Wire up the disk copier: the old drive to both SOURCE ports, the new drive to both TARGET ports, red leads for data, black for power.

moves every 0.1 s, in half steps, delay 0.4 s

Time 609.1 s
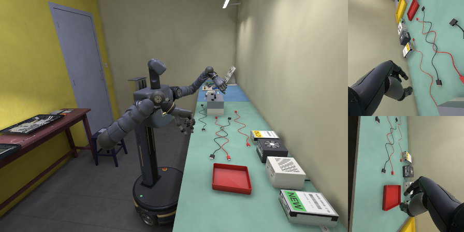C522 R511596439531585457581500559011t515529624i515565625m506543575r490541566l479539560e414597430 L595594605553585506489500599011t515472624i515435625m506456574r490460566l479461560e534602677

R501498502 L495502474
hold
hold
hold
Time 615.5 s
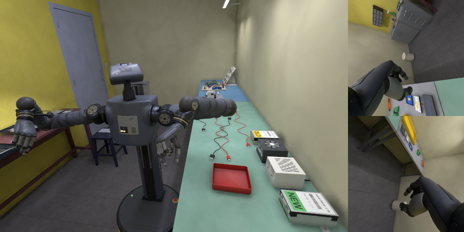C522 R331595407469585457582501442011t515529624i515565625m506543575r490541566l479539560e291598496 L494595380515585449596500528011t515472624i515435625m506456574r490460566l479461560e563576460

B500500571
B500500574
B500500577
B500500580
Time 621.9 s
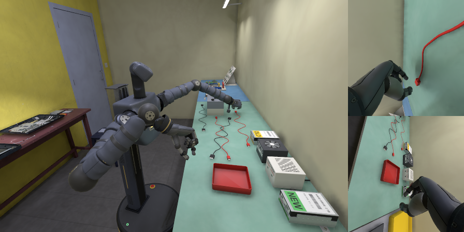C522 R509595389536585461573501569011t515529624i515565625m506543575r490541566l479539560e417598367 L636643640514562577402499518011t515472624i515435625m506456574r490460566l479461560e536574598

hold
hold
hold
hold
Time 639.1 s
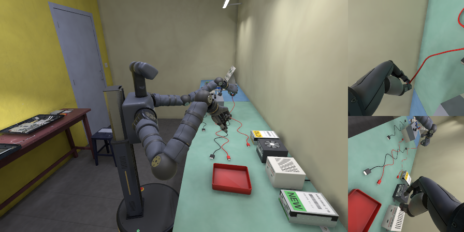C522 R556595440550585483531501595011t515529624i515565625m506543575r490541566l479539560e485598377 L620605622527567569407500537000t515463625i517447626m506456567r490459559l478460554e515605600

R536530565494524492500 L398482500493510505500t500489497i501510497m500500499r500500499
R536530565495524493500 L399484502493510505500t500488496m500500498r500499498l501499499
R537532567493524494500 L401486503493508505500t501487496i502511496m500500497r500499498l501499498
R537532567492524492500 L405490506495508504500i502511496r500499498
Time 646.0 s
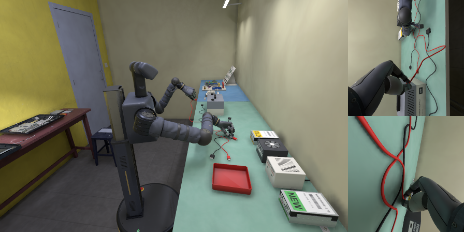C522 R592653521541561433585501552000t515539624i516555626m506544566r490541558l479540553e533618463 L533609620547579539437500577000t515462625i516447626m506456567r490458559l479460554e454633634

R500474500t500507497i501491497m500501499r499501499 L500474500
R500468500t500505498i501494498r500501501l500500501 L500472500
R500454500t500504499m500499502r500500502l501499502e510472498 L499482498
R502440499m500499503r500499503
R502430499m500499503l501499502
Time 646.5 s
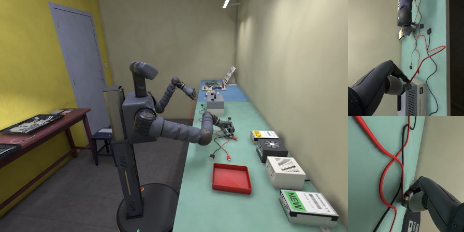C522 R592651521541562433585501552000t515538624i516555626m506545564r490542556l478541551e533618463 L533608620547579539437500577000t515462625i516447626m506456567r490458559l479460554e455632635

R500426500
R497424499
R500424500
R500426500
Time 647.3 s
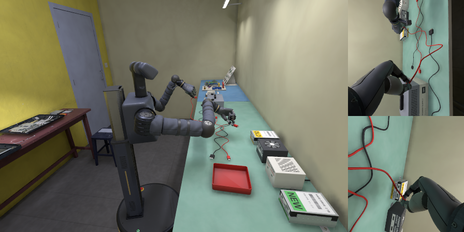C522 R592626521541562433585501552000t515537625i516554626m506544567r490541560l479540554e536605463 L533604620547579539437500577000t515462625i516447626m506456567r490458559l479460554e456628637

hold
hold
hold
hold
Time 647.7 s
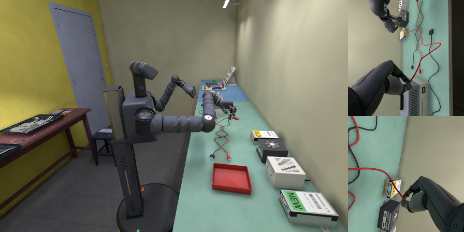C522 R592614521541562433585501552000t515537625i516554626m506544567r490541560l479540554e537598464 L533604620547579539437500577000t515462625i516447626m506456567r490458559l479460554e456628637

B500500496
B500500484
B500500467
L503498497 B500500451
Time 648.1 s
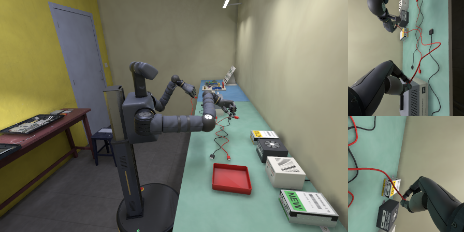C522 R592613521541562433585501552000t515537625i516554626m506544567r490541560l479540554e537598464 L533604620547579539437500577000t515462625i516447626m506456567r490458559l479460554e456628637

R501502493 L504498494502502499500 B500500440
B500500434
B500500433
R500498500 B500500436
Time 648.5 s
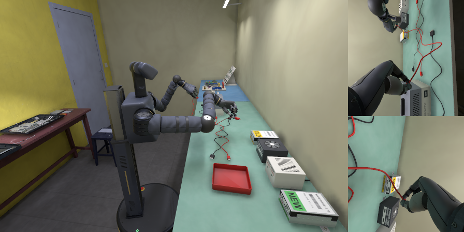C522 R592613511536561430588501547000t515537625i516554626m506544567r490541560l479540554e533598455 L540604613550579535442501581000t515462625i516447626m506456567r490458559l479460554e467628634

B500500445
B500500457
R499498503 L499500503 B500500473
hold
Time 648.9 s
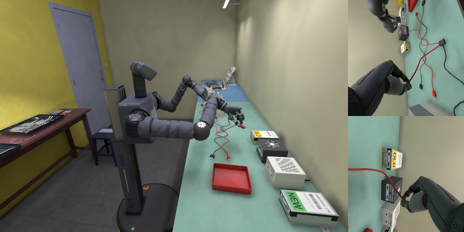C522 R590613482524562425595501531000t515537625i516554626m506544567r490541560l479540554e524598439 L557604592556579526457500591000t515462625i516447626m506456567r490458559l479460554e486628627

R499498507 L498500505
hold
hold
hold
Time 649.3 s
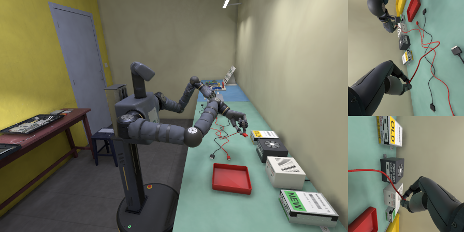C522 R586613460513562422598501518000t515537625i516554626m506544567r490541560l479540554e514598427 L568604574559579519470500595000t515462625i516447626m506456567r490458560l479460554e502628619

hold
hold
R498502490500494500500 L503504477499502498500
R496504476500490500500 L507510449501504497500
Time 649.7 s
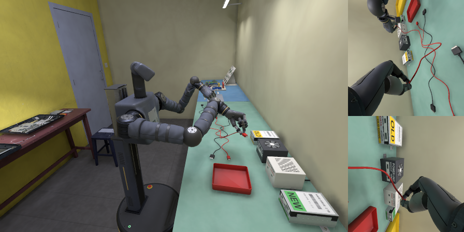C522 R586613462513562422598501518000t515537625i516554626m506544567r490541560l479540554e514598428 L568604575559579518470500595000t515462625i516447626m506456567r490458560l479460554e501628619

R493506457500484500500 L510514422501506497500
R489508448500478500500 L514516405500508496500e537506469
R488510442500476500500 L514520396499510494500e544512455
R488510440502474499500 L514520394499510494500e545514448
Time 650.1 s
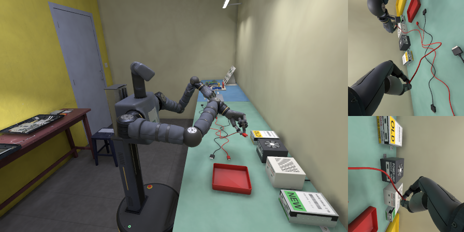C522 R585613460516561423598501520000t515537625i516554626m506544567r490541560l479540554e513599424 L568605572560578517471501596000t515462625i516447626m506456567r490458560l479460554e503628618

R489510437502472499500 L514522394500510496500e547516441
R488510436500472500500 L513520392500510496500t500490497i501509497
R488510436500472500500 L515520392499510494500i502510497
R489510437500474500500 L516520393499510494500t501489496i502511496m500500499r500500499l500500499
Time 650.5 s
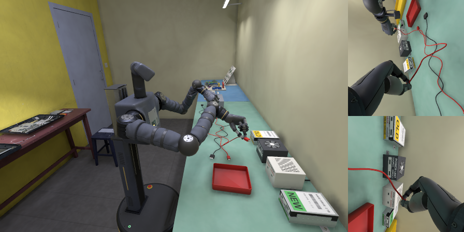C522 R584615451526561425594501534000t515537625i516554626m506544567r490541560l479540554e508601412 L571608554563577515476501597000t515462625i516447626m506456567r490458560l479460554e509629612

R489512437501474502500 L514522396499510494500t501488496i502512496m500499498r500500498l500499499
R489510437501472502500 L514522394499510494500m500500497l500499498
R488510436500472500500 L514520394498510496500m500500497r500499498e524516423
R488510436500472500500 L514520394498510496500m500499498e520514420
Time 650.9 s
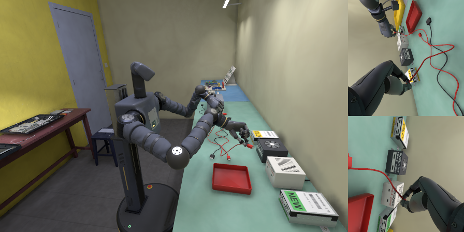C522 R582617437541561433585500553000t515537625i516554626m506544567r490541560l479540554e496604395 L574612530566574511483501599000t515462625i516447626m506456567r490458560l479460554e519632598

R490510437500472500500 L514522394499510494500e516510426
R490512437500472500500 L514522396499510494500e514506427
R490510437502472499500 L516520395499512494500e511502428
R490510435503474501500 L516520395499512494500e508500427
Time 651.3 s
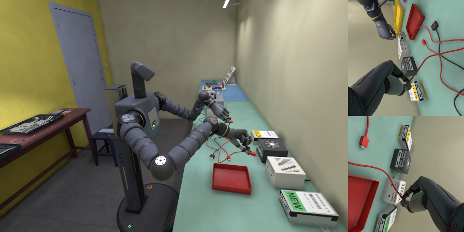C522 R580619424554561442573501569000t515537625i516554626m506544567r490541560l479540554e481604382 L578617507569572506490501599000t515462625i516447626m506456564r490458558l478459552e526635582

R489510437500474500500 L516520393499510494500e508494431
R490512441500474500500 L516522395499510494500e515478444
R492512445500474500500 L515522398499510494500e513474444
R493514449500474500500 L516522400498510496500e506480437
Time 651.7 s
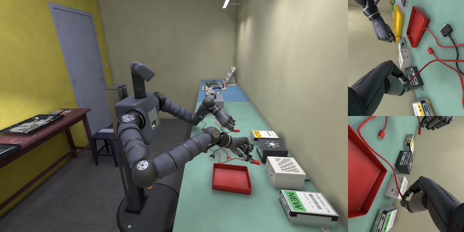C522 R578622411565562455556501583000t515537625i516554626m506544567r490541560l479540554e467602373 L581622483572569501498501600000t515462625i516447626m506455563r490457557l478459552e529636565

R494514455500476500500 L514522405498510496500
R494516459500478500500 L514522411499510494500
R494514466500480500500 L514522420499510494500
R495514472500482500500 L511522430498508496500e498480455
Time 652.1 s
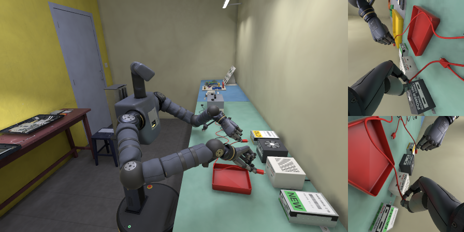C522 R576625397573562470538500593000t515537625i516554626m506544567r490541560l479540554e457601370 L585627457575566495506500600000t515462625i516447626m506455563r490457557l478459552e532631547

R496512480500486500500 L509520444498508496500e507472471
R498508486500490500500 L507516460e510472483
R499504494 L507508480e506482493
L502502495498502501500t501489497i502510497r499500499l500499499
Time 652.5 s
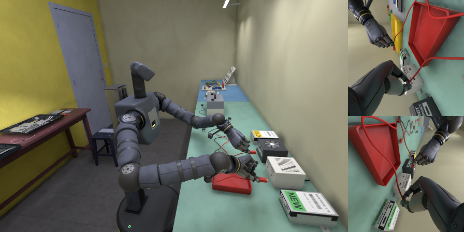C522 R575627389576562481524500597000t515537625i516554626m506544567r490541560l479540554e457603370 L587631440577563491512500599000t515462625i516447626m506455563r490457557l478459552e531629537

Lt500492498i501508498m500501501r499500500l501500500
Li501507498m500501502r500501502l501501502
Lm500501503
Lm500501503r500501502l500501502
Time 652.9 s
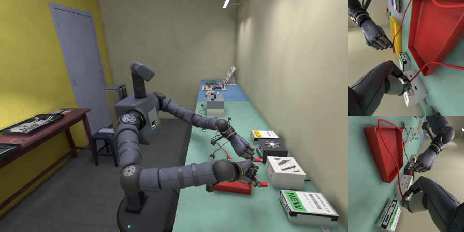C522 R575630386578562487517500599000t515537625i516554626m506544567r490541560l479540554e458605371 L589634430578562488516500599000t515462625i516447626m506455563r490457557l478459552e533623532

L504506498501498502500
L509520496500494504500e502492495
L515532494499490509500e506482493
L522538495500488511500e506478489
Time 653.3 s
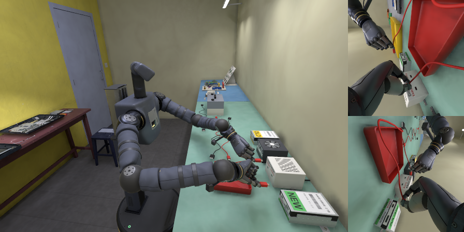C522 R575630386578562487517500599000t515537625i516554626m506544567r490541560l479540554e458605371 L589634430578562487517500599000t515463626i516447626m506456565r490458558l479459553e533623532

L523532492501492506500e505478485
L522518495501496502500e505478491
L516504497
hold
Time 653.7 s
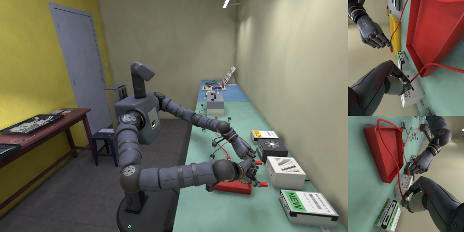C522 R575630386578562487517500599000t515537625i516554626m506544567r490541560l479540554e458605371 L590639430576565490512501599000t515463626i516447626m506456567r490459559l478460554e533622531

hold
L500500500
hold
hold
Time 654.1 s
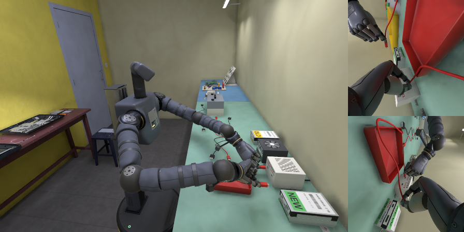C522 R575629386578562487517500599000t515537625i516554626m506544567r490541560l479540554e458605371 L595643429574567494508500600000t515463626i516447626m506456567r490459559l478460554e534617529

L500502500501500497500
L502502499503502492500e503492503
L504502500504502494500
L507500501504500498500e506482499
L507502501504500498500e507480497
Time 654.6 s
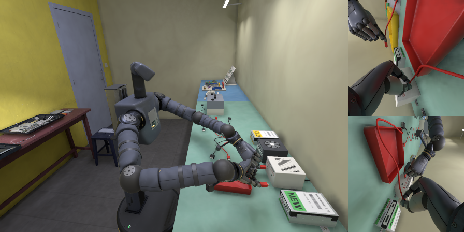C522 R575630386578562487517500599000t515537625i516554626m506544567r490541560l479540554e458605371 L595643428574567493508500600000t515463626i516447626m506456567r490459559l478460554e534617529

L510500502504500498500t500491497i501508497r500500501l501500501e506482498
L512500502504500498500t500490497i501509497l501500500e505480496
L512500502504500500500t501489497m500499499r500500499e504480494
Lt501489497i502509497m500499498r500499498l500499499e502488495
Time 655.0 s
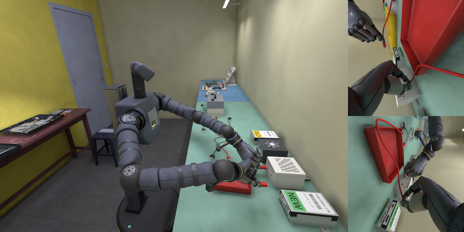C522 R574630386578562487517500599000t515537625i516554626m506544567r490541560l479540554e458605371 L596644428576565494509498600000t515462626i516447626m506456567r490459559l478460554e535615529

L510502504502498499500t501488496i502510496l500499498
L510502504t501489496i502509497m500500498r500499498
hold
Li501510496
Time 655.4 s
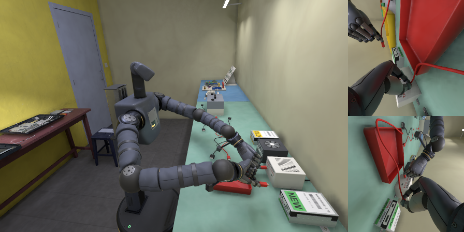C522 R574629386578562487517500599000t515537625i516554626m506544567r490541560l479540554e457605371 L596644428576564496510495599000t515461625i517449626m506456567r490459559l479460554e536611528

L512502503
L517502504t500488496m500499499r500499499l500499499e504488498
L519500505e504482500
L523502508e504482500
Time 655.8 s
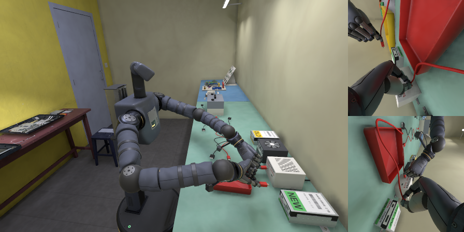C522 R574629386578562487517500599000t515537625i516554626m506544567r490541560l479540554e457605371 L597644428577564497509494599000t516461625i518449626m506456565r490458557l478459552e536611528

L525502509e504486498
R504504500500498500500 L530504509e503486497
R504504500 L532504508e503484497
R504504500500500500500 L532506508e502486495
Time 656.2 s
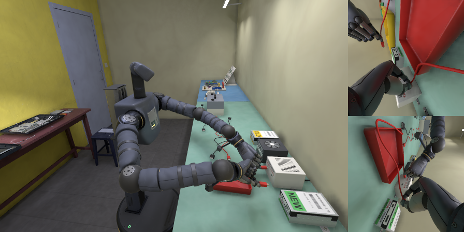C522 R574629386578562487517500599000t515537625i516554626m506544567r490541560l479540554e457605371 L597643428577564496510494599000t515462625i517449625m506455564r490457557l478458551e537608527

L535506511501498497500
L537506510
L533510510502498499500
hold
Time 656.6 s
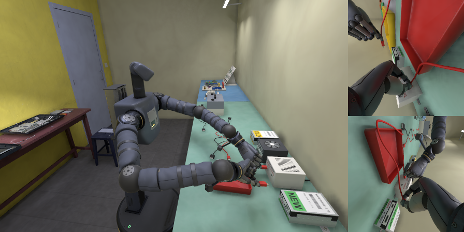C522 R574629386578561487516500599000t515537625i516554626m506544567r490541560l479540554e457605371 L597643428576564496510494599000t516462625i517449625m506455563r490457556l478458551e537605527

hold
L522508510
L514506507500498500500m500500499r500500499
L506504504t500494497i500505498m500501502r500501501l501501501
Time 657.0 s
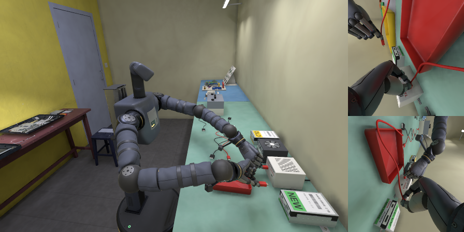C522 R574629386578561487516500599000t515537625i516554626m506544567r490541560l479540554e457605371 L598643428577564496510494599000t515461625i517449626m506455563r490457556l478458551e537605526

R506504499 L501502502500500500500t500503499i499495500m500501506r500504504l501501503
R513516499498500501500 L500500500t500510500i498488500m500502509r500502508l501503506
R521530498497500499500 Lt500511500i498487500m500501508r500501507l501502507
R528542495497498497500 L500500500t500510500i498486500r500500505
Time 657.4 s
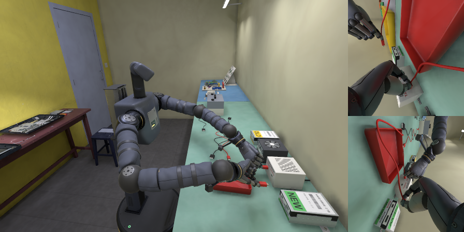C522 R574629386578561487516500599000t515537625i516554626m506544567r490541560l479540554e457605371 L598643428577564496510494599000t515461625i517448626m506455563r490457556l478458551e537605527

R532548493498498496500 L496500500t500503500i499495500m500500502l500500502
R533546495498498496500e531518517 L493494499i500499500m500500501r500500502l500500501
R533540495497498497500 L492486501r500500501
R532524497 L491472504i500501500e508476509
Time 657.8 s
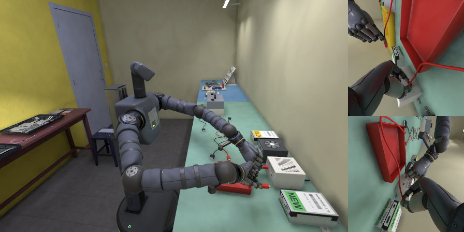C522 R577633386578561487516501599000t515537625i516554626m506544567r490541560l479540554e460606372 L598643428577564497510494599005t515468624i516439625m506457572r490460563l479461557e537605527

R525512498 L487464505e512460512
R514502498 L480460504
L476460504
R500498500 L474458505
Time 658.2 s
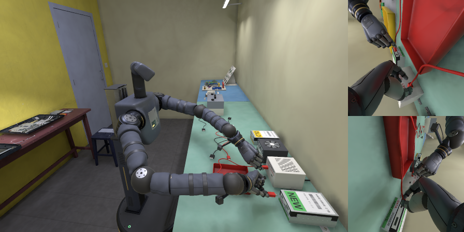C522 R584642384580559487514502599000t515537625i516554626m506544567r490541560l479540554e467611375 L597641427577564496510494599011t515472624i515434625m506457574r490460566l479461559e538604528

L474458505
L478466505
L484476503
L492486501
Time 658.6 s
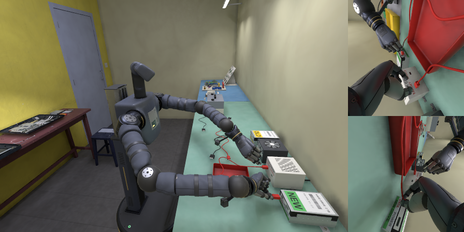C522 R588644384580559487514502599000t515537625i516554626m506544567r490541560l479540554e471612378 L593633428577564496510494599011t515471624i515435625m506457574r490460566l479461560e540598531

hold
hold
hold
R500500500504502498500
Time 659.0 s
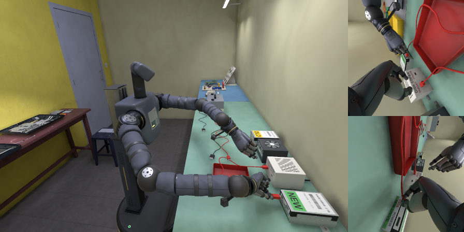C522 R588644384580559487514502599000t515537625i516554626m506544567r490541560l479540554e471612378 L588626429577564496510494599011t515471624i515435625m506457574r490460566l479461560e541594533

R500498500506504498500
R500498500506504498500
R498500501506506498500
R498500501507506497500
R500498500507504497500
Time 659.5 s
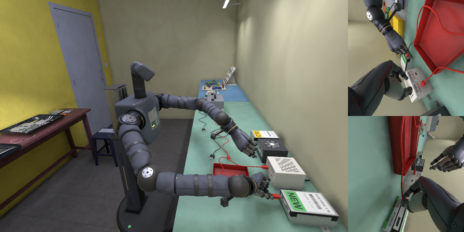C522 R588644384580559487515501599000t515537625i516554626m506544567r490541560l479540554e471612378 L588625429577564496510494599011t515471624i515435625m506457574r490460566l479461560e541594533

R501498502506504498500
R501500502506504498500
hold
hold
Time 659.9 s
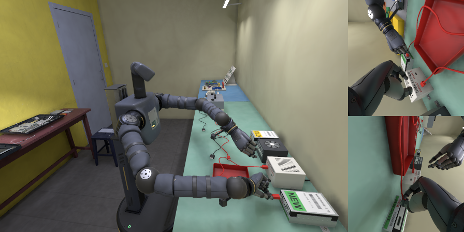C522 R588644384581558487519496598000t515537625i516554626m506544567r490541560l479540554e469613377 L588625429577564496510494599011t515471624i515435625m506457574r490460566l479461560e541594533

hold
R503500501501500502500
R503500501501502502500
R504498500
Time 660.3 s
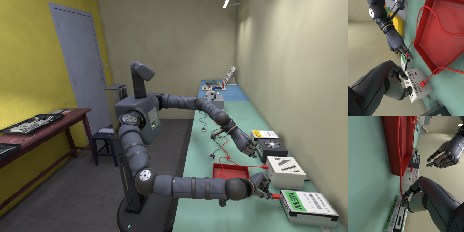C522 R588644384581557487521492597000t515537625i516554626m506544567r490541560l479540554e468614377 L588625429577564496510494599011t515471624i515435625m506457574r490460566l479461560e541594533

R504498500498500501500
R506498499496500500500
R508500499 L500500500
R509500501496500500500t500506498i501494498m500500501r500500501
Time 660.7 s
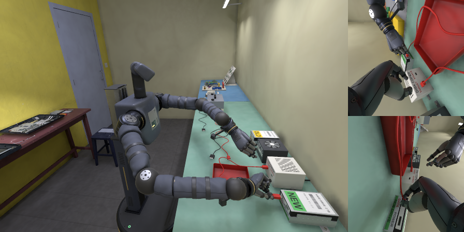C522 R588644384581558486522492597000t515537625i516554626m506544567r490541560l479540554e469614377 L588625429577564496510494599011t515471624i515435625m506457574r490460566l479461560e541594533

R510500498t500507498i501493498r500501500
Rt500508498i501492498m500500499r500501499l500500499
Rt500509497i501491497m500501498r500501498l500501499
Rt500510497i501490497m500500497r500501498l500501498
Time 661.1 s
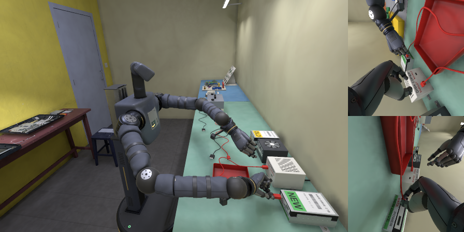C522 R589644384580558485522494597000t515537625i516554626m506544567r490541560l479540554e470614378 L588625429577564496510494599011t515471624i515435625m506457574r490460566l479461560e541594533

Rm500501497r500501498
R509500496r500501498l500501498
R512500497t500511497
R516500496
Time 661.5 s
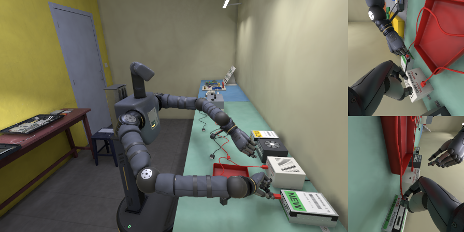C522 R589644384580558485522495597000t516537625i516553626m506544566r490542559l478541553e470614378 L588625429577564496510494599011t515471624i515435625m506457574r490460566l479461560e541594533

R519500494497500499500
R521500493
R523502492499500498500
R525502492499500498500
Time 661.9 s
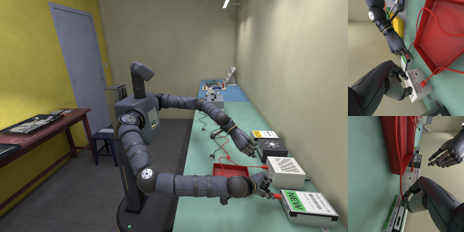C522 R589644384580558485522495598000t516537625i516553626m506545563r490543556l478542551e471614378 L588625429577564496510494599011t515471624i515435625m506457574r490460566l479461560e541594533

R521504493
R523502492499500498500
R525502492
hold
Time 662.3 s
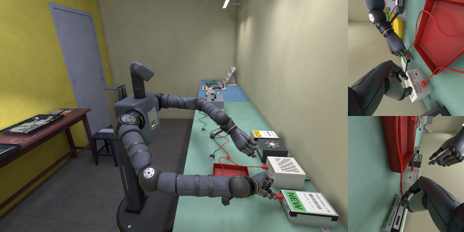C522 R591644384580558486521496598000t516537625i516552626m506545563r490543556l478542551e472614379 L588625429577564496510494599011t515471624i515435625m506457574r490460566l479461560e541594533

hold
R517502495
R511500495499502498500i502491497m500500499r500500499
R504500498500500500500t499507497i501496498m500499502r500499501l500499501
